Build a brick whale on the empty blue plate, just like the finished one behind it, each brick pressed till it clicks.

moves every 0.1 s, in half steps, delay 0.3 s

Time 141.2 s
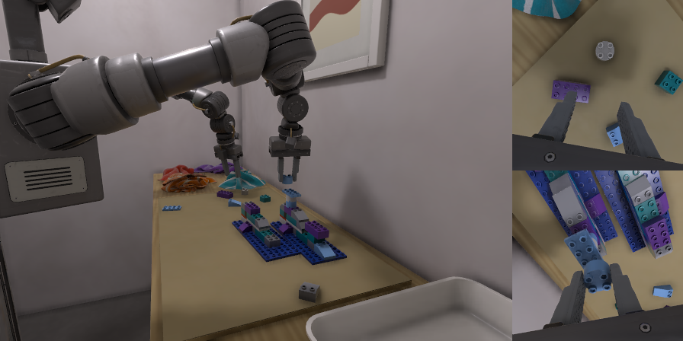C512 R519555449497598521401500483030e510475375 L475568526517597520575500434050e408475518

R433562505502488501500 L526528536504560489500e479542537
R464558503 L527532535503540493500e491546522
R487544499 L527536530501522496500e505552509
R498522499 L517534522e508542501
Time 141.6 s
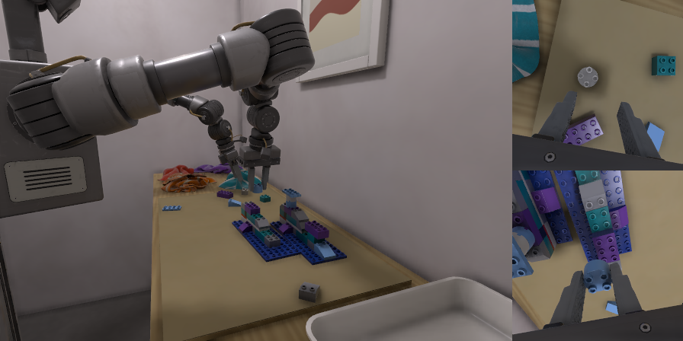C512 R497563450492598519407500462030e510477377 L481573534533594510529500404050e402481528

L506530511e504526500
L501518503e503512499
Le501500498
hold
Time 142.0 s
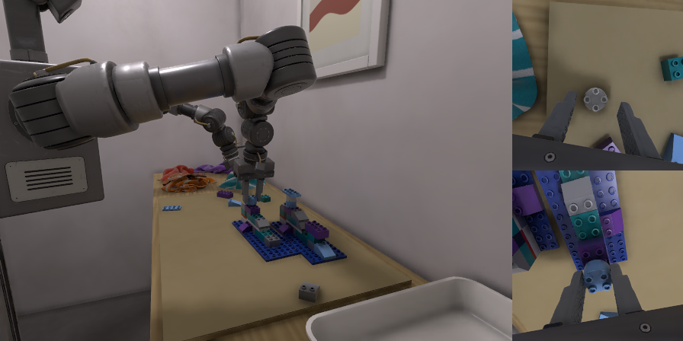C512 R495570450492598520408500461030e511483379 L485580539537593506515500401050e402490530

hold
hold
hold
hold
